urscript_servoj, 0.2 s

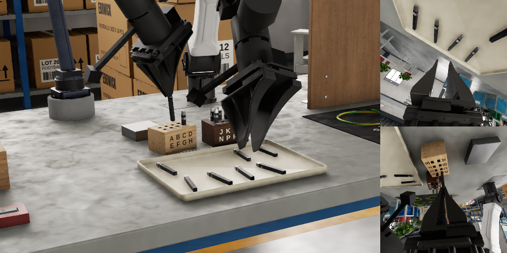R joints 44 25 79 53 63 -49, 347 47 106, -8 56 -82, -99 -15 0, 5. L joints 22 36 79 26 89 30, 558 68 57, 58 -25 -77, -2 94 -33, 25. Camera 1297 -476 330, -83 50 -26, 52 85 -3
servoj([0.7726, 0.4410, 1.3855, 0.9334, 1.0935, -0.8585]) # right
rq_move(238) # right
servoj([0.3917, 0.6319, 1.3708, 0.4503, 1.5586, 0.5286]) # left
rq_move(171) # left

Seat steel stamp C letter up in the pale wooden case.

servoj([0.7727, 0.4417, 1.3937, 0.9244, 1.0935, -0.8570]) # right
rq_move(255) # right
